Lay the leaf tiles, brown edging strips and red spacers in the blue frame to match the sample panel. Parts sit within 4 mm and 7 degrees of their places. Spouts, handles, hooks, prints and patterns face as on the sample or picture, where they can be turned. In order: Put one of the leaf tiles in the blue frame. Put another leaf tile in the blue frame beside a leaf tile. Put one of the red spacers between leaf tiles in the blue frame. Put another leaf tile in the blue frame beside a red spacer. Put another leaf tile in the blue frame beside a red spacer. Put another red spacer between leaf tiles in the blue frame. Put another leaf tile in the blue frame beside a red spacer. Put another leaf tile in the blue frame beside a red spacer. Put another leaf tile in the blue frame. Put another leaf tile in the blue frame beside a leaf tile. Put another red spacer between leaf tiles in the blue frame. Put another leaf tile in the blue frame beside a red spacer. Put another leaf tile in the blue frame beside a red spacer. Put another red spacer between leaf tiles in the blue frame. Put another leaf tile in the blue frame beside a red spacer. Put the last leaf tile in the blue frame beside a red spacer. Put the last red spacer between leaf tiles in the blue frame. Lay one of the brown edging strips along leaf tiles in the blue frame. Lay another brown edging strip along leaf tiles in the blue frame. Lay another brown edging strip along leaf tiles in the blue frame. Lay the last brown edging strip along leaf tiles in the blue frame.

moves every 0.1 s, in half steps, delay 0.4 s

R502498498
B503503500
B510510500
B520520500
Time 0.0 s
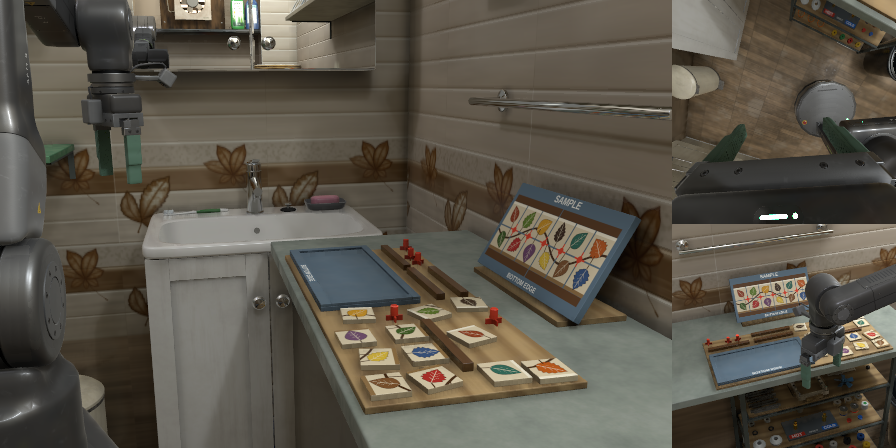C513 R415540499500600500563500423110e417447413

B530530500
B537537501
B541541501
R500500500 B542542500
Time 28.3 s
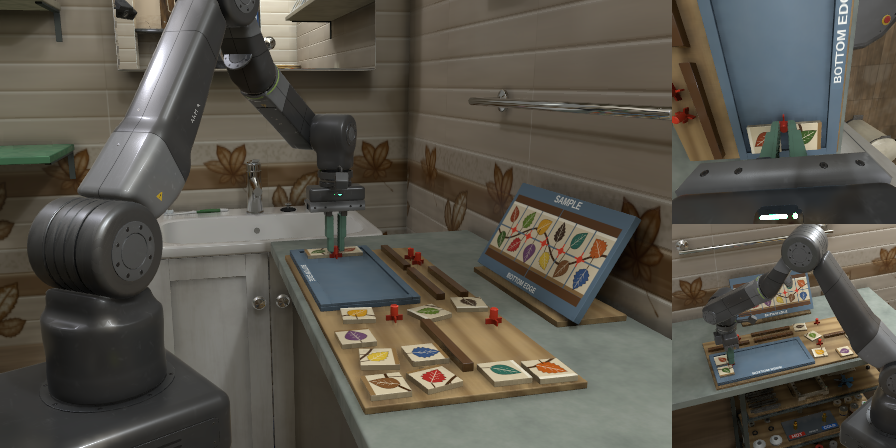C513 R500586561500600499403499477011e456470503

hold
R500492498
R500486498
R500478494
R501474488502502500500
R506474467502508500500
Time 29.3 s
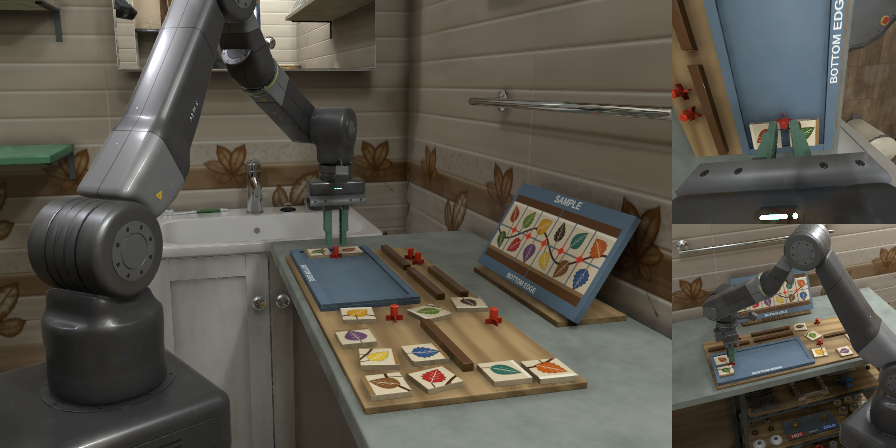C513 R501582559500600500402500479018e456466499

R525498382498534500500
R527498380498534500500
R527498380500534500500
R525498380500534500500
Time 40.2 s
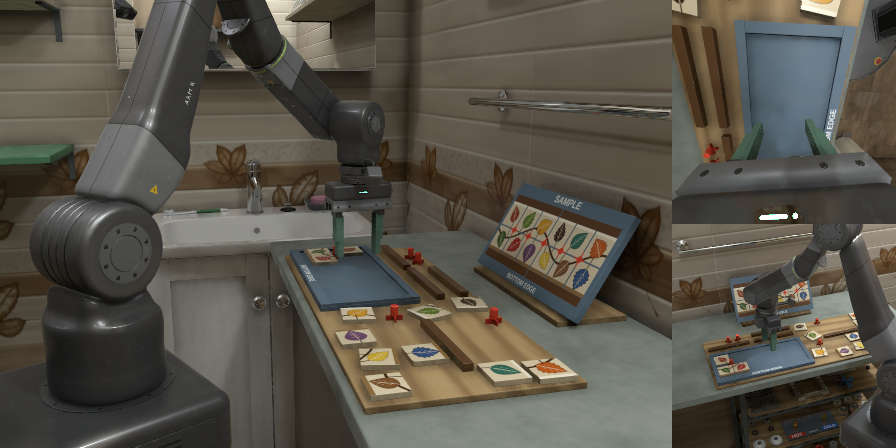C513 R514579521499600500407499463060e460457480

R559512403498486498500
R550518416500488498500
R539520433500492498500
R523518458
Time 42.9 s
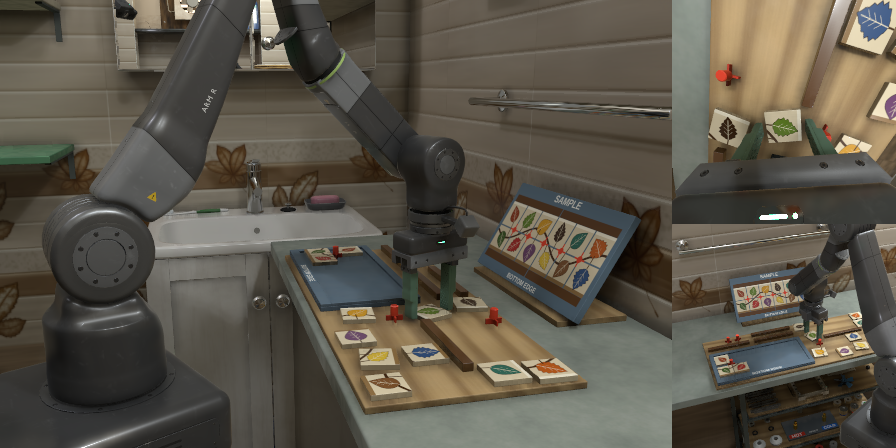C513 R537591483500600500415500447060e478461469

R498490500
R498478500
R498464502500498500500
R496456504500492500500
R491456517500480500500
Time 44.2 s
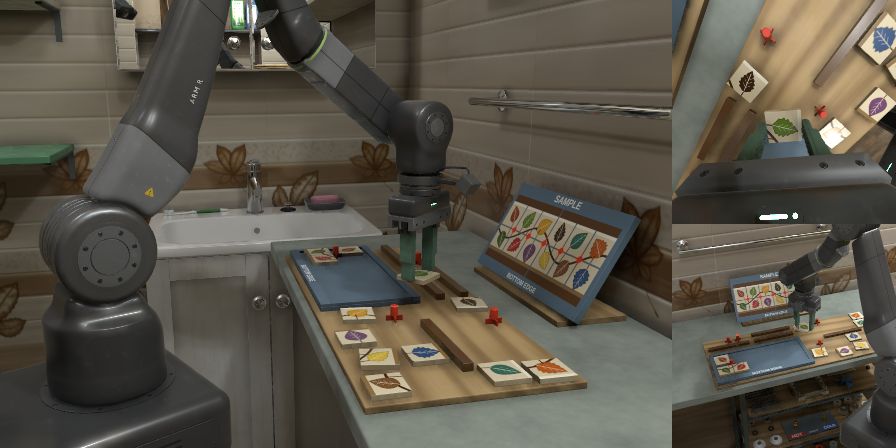C513 R532578496500600500450500414050e468457471

R471498568502422500500
R471498568500422500500
R473498570500422500500
R473498570500422500500
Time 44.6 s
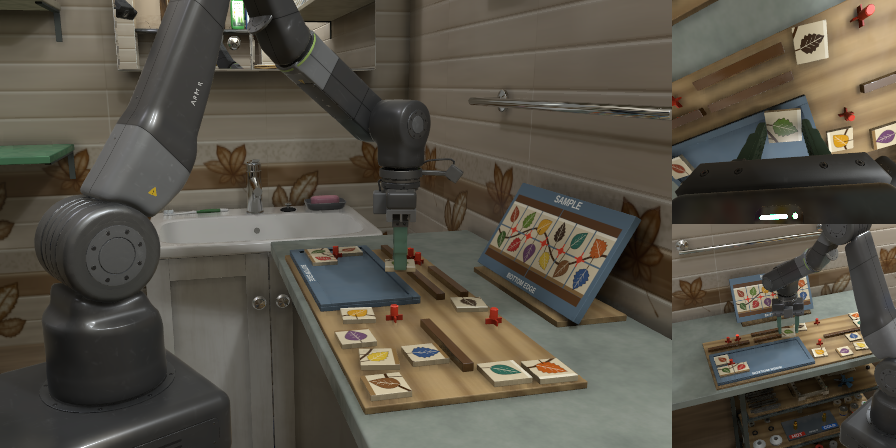C513 R526578511501600500509500400050e466458477

R473498568500422498500
R471498568500422498500
R471500568500422500500
R473502566500422500500
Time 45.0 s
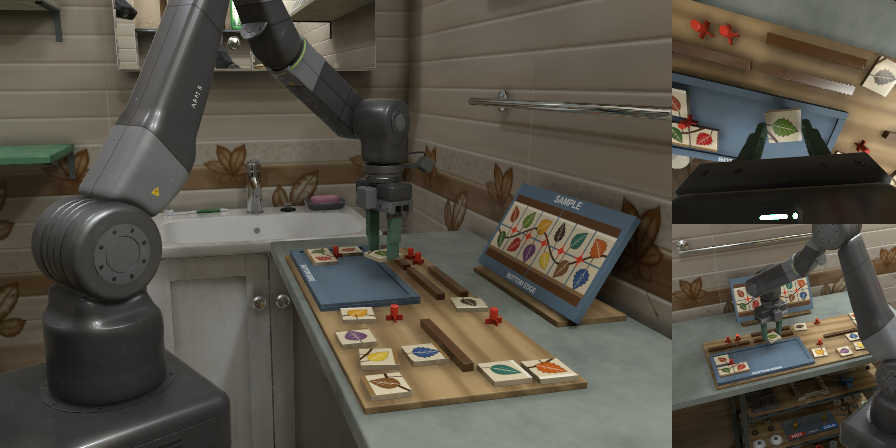C513 R520578527501600500563500423050e463460485

R475506564500424500500
R478510556500434500500
R481514546500448500500
R488510527500468500500
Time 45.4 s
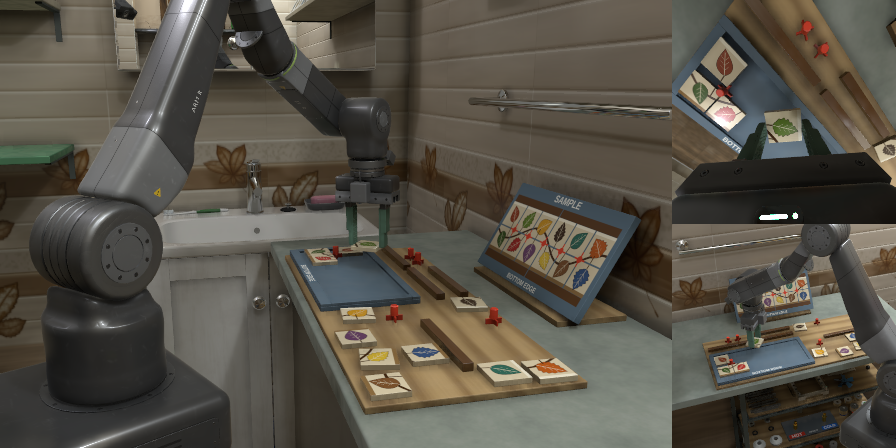C513 R514578543501600500596499472050e461464492

R495506512502484500500
R498502502502494500500
hold
hold
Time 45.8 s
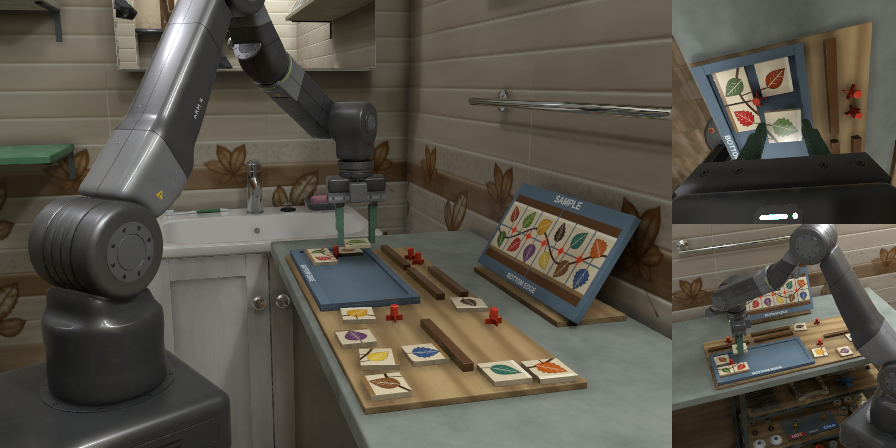C513 R510581555501600500598499518050e460468499

hold
hold
R502498496
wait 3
R500512496
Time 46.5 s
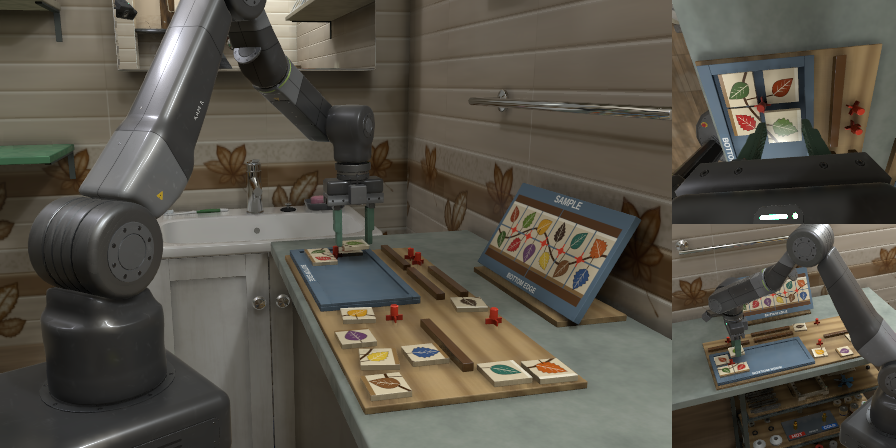C513 R509582556501600500598499522050e460468499

R500524496
R500526498
R500520500
R498512500
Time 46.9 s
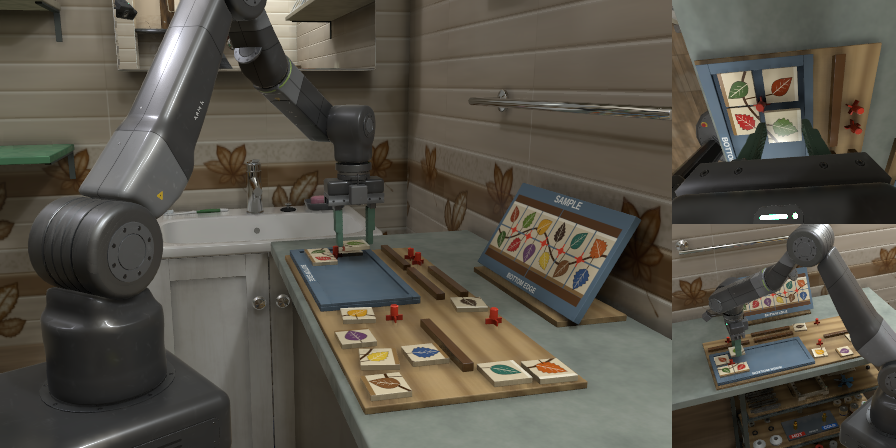C513 R510583555501600500598499522050e460468499

R498508500
R498504502
R500502500500500500504
hold
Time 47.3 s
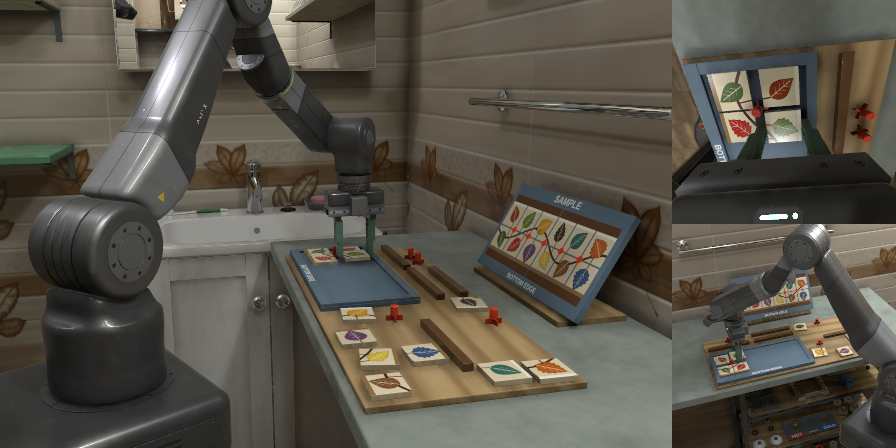C513 R510588555501600500598499522050e461470502

R500500498
hold
hold
hold
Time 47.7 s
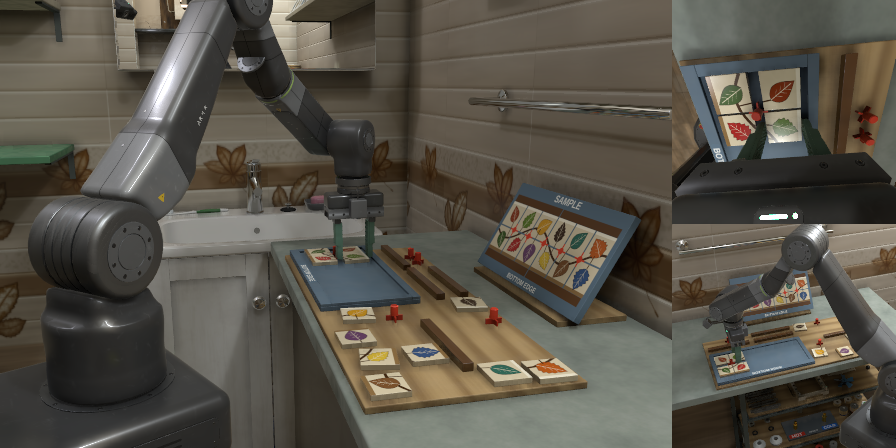C513 R510589556501600500598499522050e461471502

hold
R500490498
R500482498
R502472498500502500500
R510468499500504500500
R531466506500512500500
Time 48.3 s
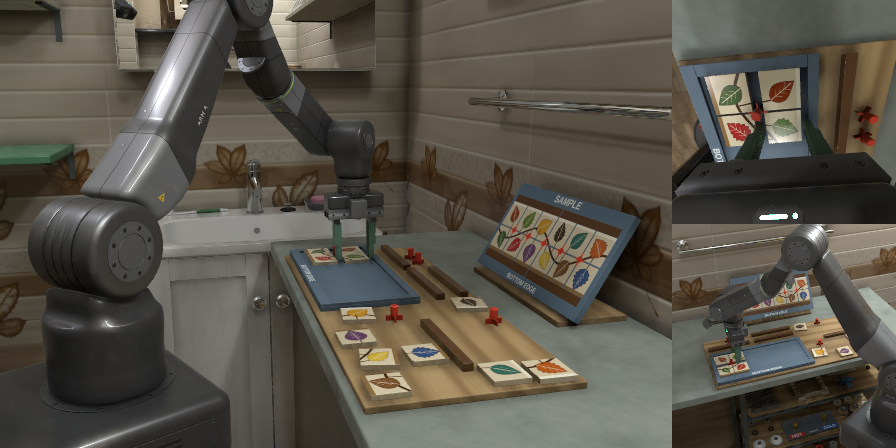C513 R510588556501600500598499522054e461471502

R553470514500522500468
R580484520500532502500
R596496523500538502500
R592506521500536500500
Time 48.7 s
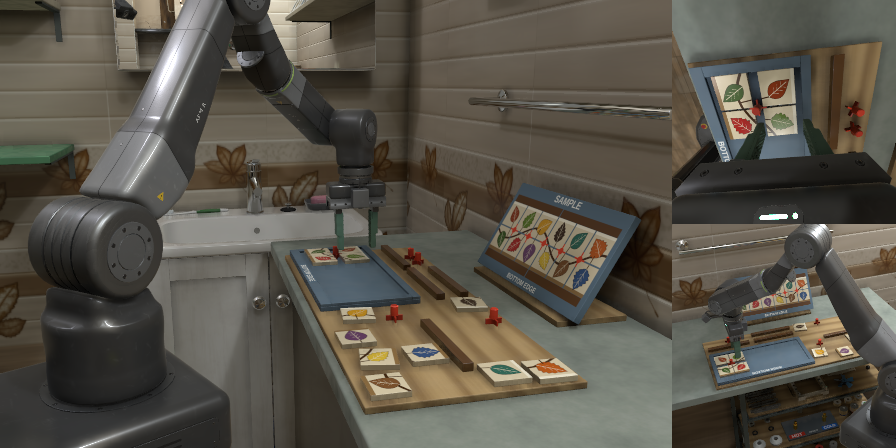C513 R513582557501600500599499517054e462469500

R573508516500530500500
R547508510502520500500
R522506504502510500500
R506502502
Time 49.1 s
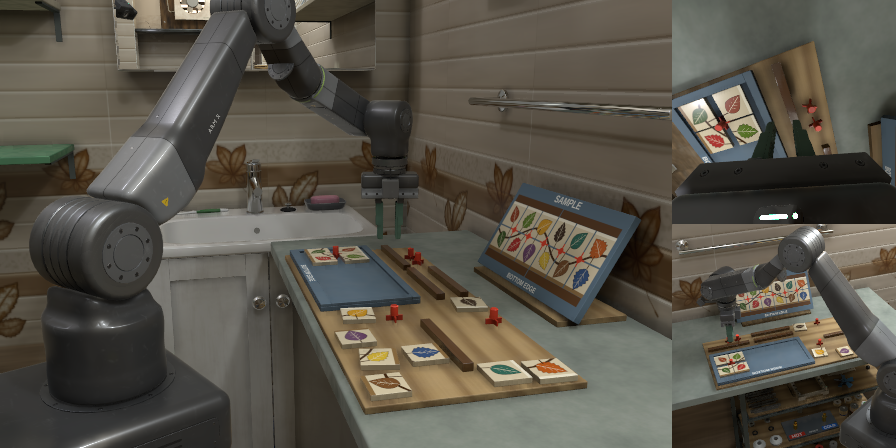C513 R532581562500600499600500491022e473479505

hold
R500498498
hold
R500500498
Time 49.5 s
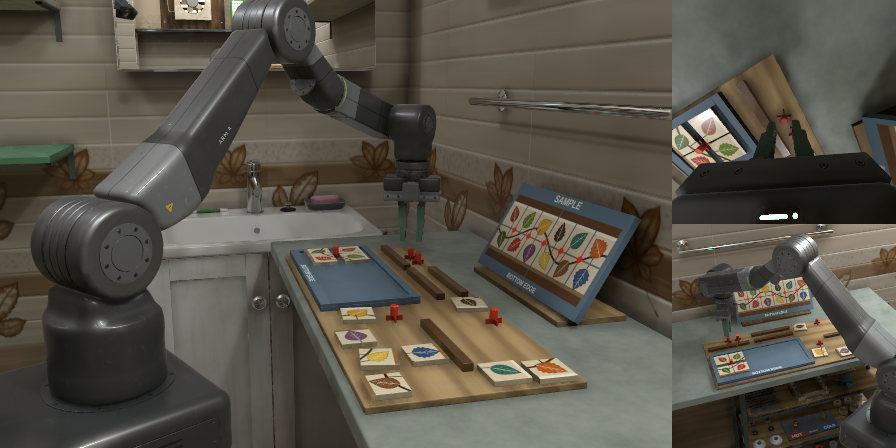C513 R539582564500600500598500481022e477483507

R498514498500502500500
R498526498
R500526500
R500518500
R498510498
R498504496
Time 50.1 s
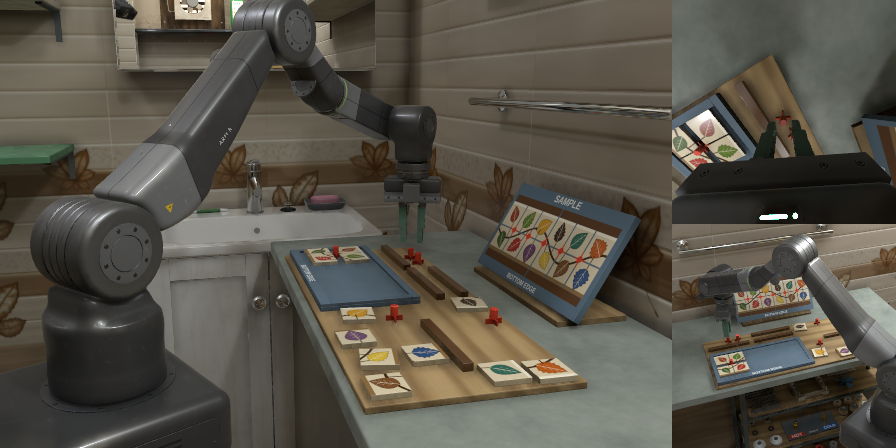C513 R539584563500600500598500481022e478485508

hold
hold
R500498500500500500487
hold
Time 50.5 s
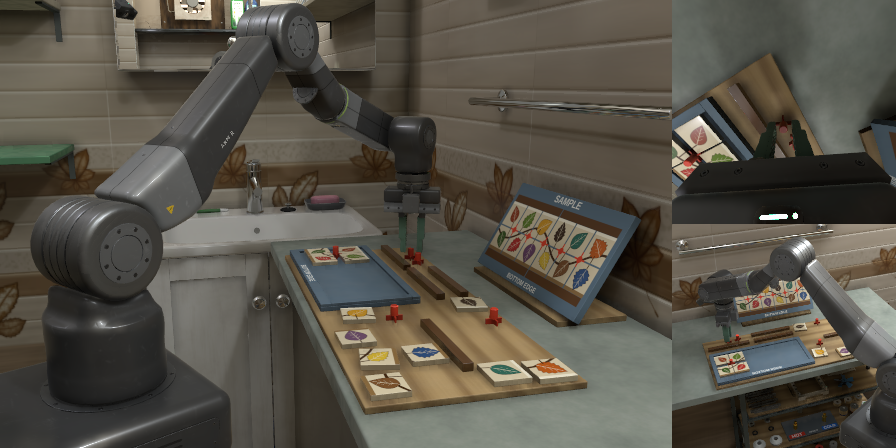C513 R539588564500600500598500481022e478486508

hold
hold
hold
R500488498
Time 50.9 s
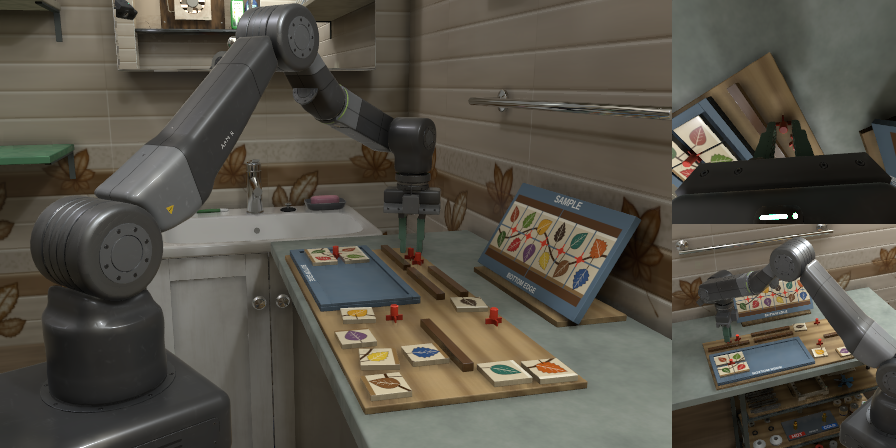C513 R539588564500600500598500481018e478486509

R498478496500500500497
R496466496
R492458495500498500500
R475456486500492500500
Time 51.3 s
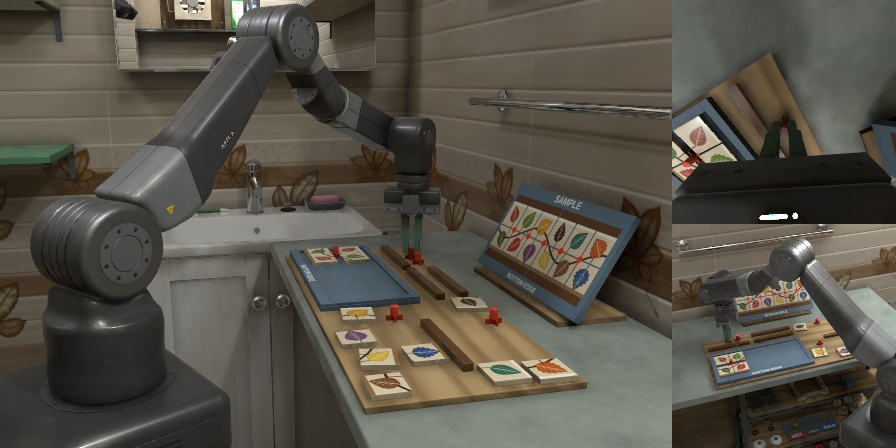C513 R539588564500600500598500481011e478486508

R452460476500484500500
R429472467500476500500
R415488458500472500500
R406500455500468500500
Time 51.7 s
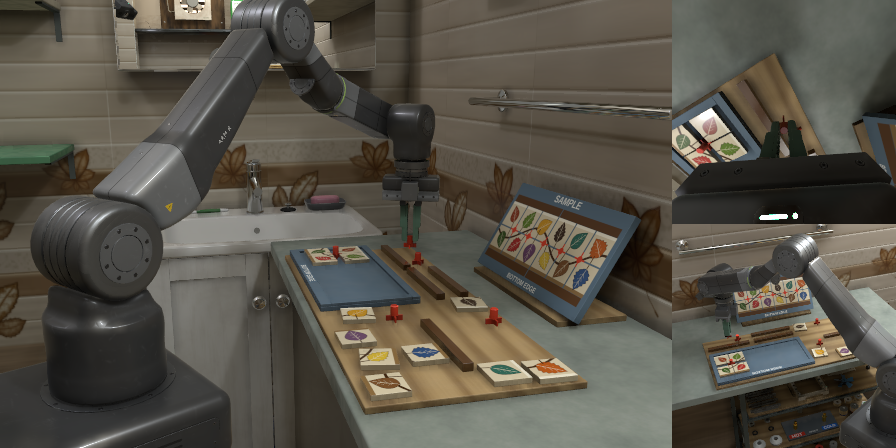C513 R536580562500600500599500483011e475481505

R406508455500468500500
R417514460500472500500
R435518467500478500500
R460516479500488500500
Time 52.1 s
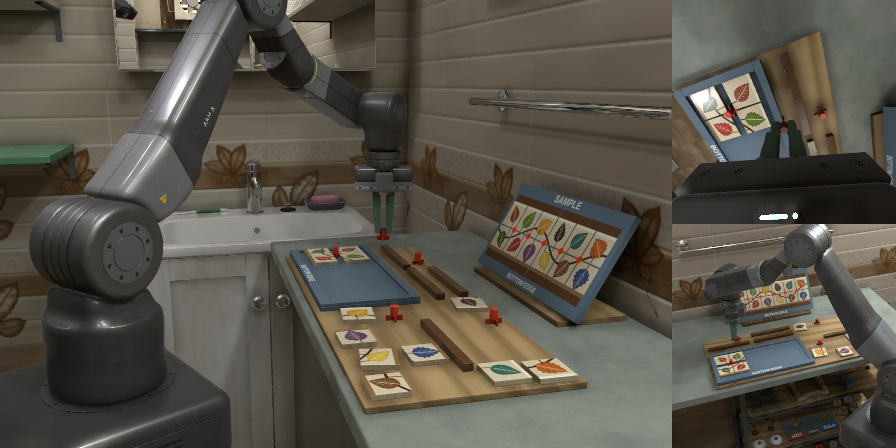C513 R519576554500600500600500504011e464468498

R479512490500494502500
hold
hold
hold
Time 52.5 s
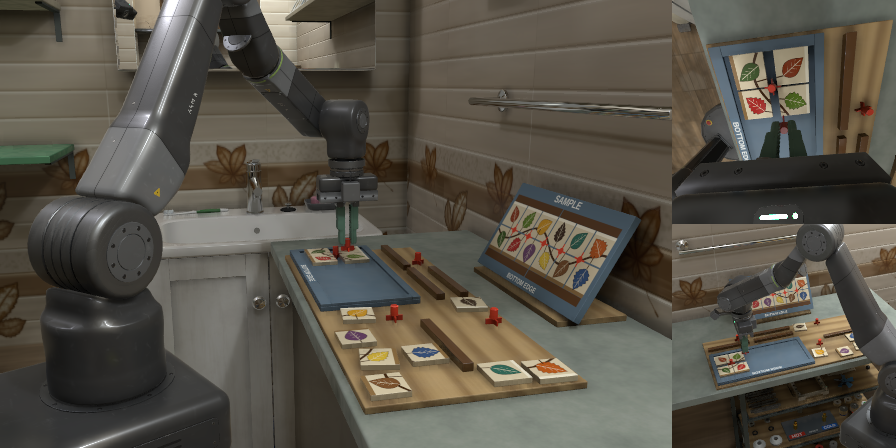C513 R504580548501600500598499521011e456463494

R498508498500504500500
R498516498500506500500
R500518500
R500516500
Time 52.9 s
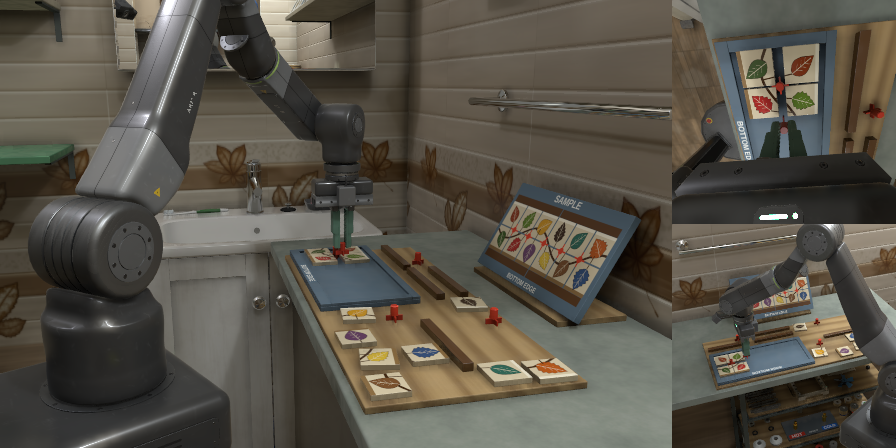C513 R503581547500600500598500522011e456463494

R500512500
R498508500
R498504500
R500502500500500498507
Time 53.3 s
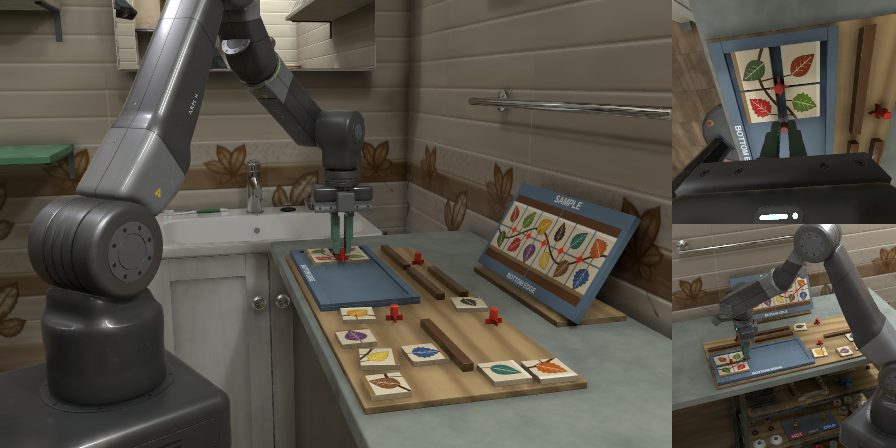C513 R503585548500600500598500519011e457465496

hold
hold
hold
hold
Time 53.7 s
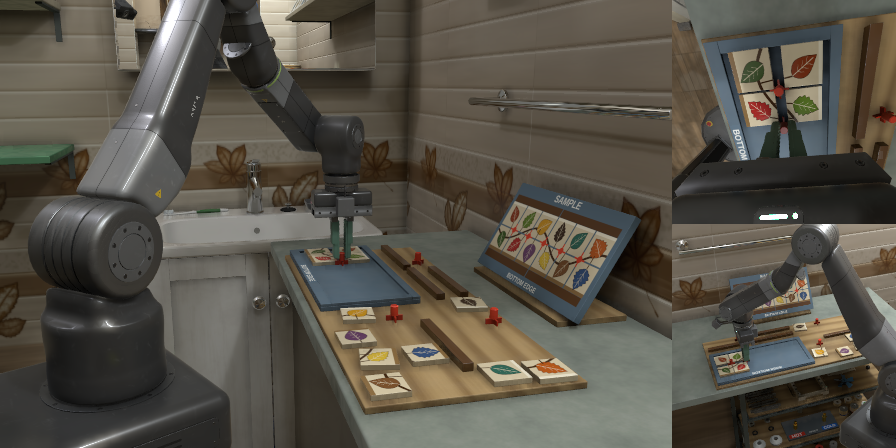C513 R503586548500600500598500519011e458465497

hold
R498492498
R498486498
R500480494500502500500
R501474486500506500500
R501474464500516500500
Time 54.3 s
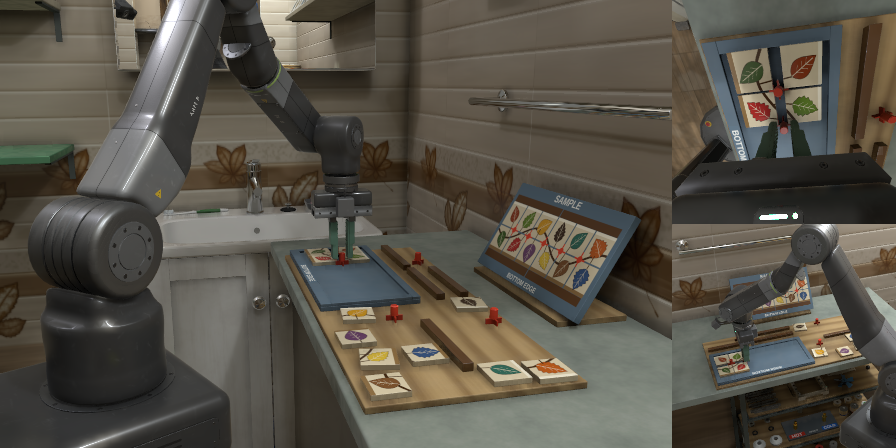C513 R503586548500600500598500519018e457465496

R501476440500530500540
R503484409500544500540
R505492385500556500540
R506496373500562500530
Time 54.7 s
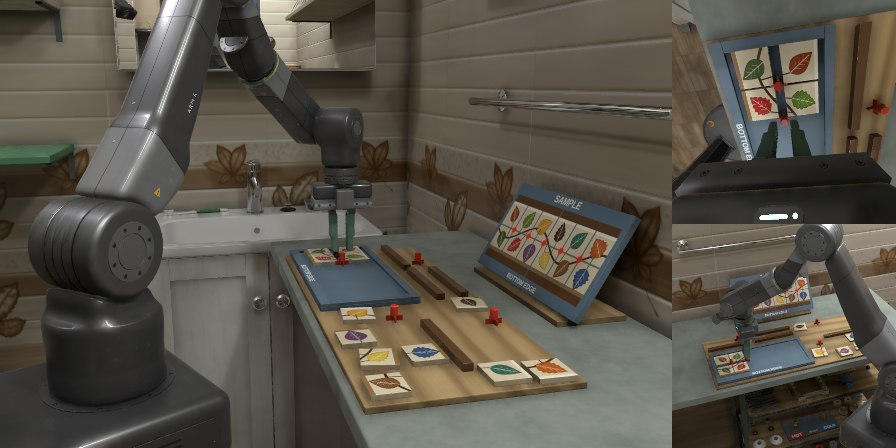C513 R503581545500600500599500513018e456462492

R506498371500564500500
R504500371500564500500
R504500369500564500500
R506498369500564500500
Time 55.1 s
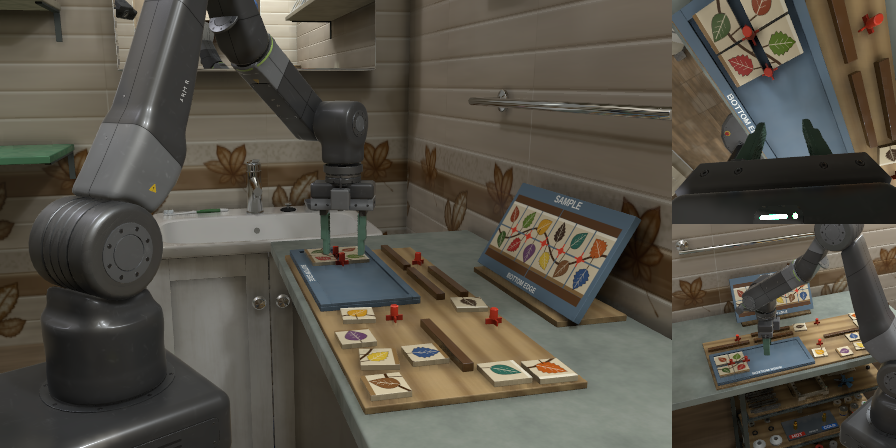C513 R505579521500600500596500473060e455455479

R506500371500564500500
R506506371498562500500
R504510375498560500500
R504518393498552500500
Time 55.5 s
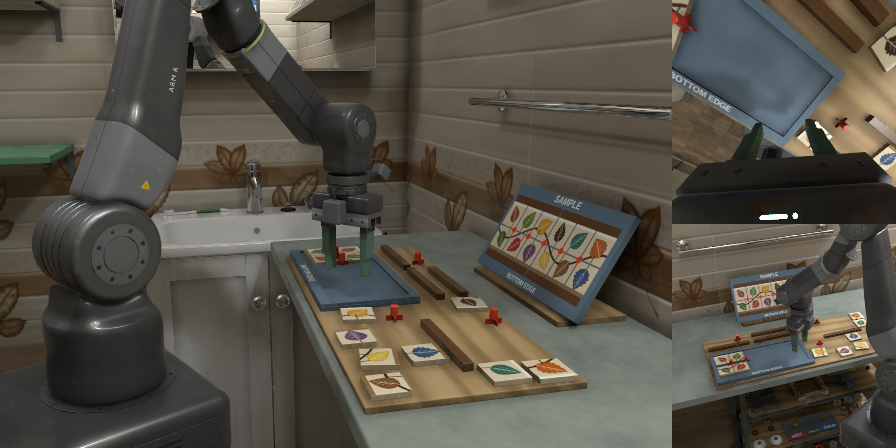C513 R506579493500600501572500431060e453450464

R503522415498542500500
R504520448498526500500
R502514474498512500500
R499508490498504500500
